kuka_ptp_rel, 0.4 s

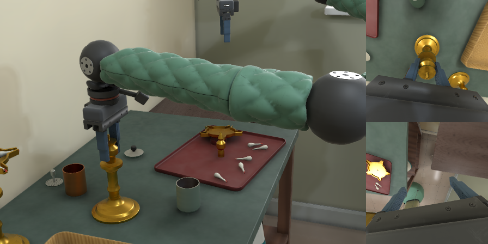R joints 111 74 -96 110 -80 102 -144, 665 -496 1079, 0 0 -100, 0 -100 0, 110. L joints 95 27 -92 65 -86 92 -167, 993 178 975, 0 0 -100, 41 91 0, 36. Torso joints 573. Camera 839 1219 1457, -1 -93 -37, -100 3 -4

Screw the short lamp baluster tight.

L: PTP_REL {A1 0.21, A2 0.10, A3 0.00, A4 0.22, A5 0.11, A6 0.17, A7 7.33}
L: GRIP(51.3)
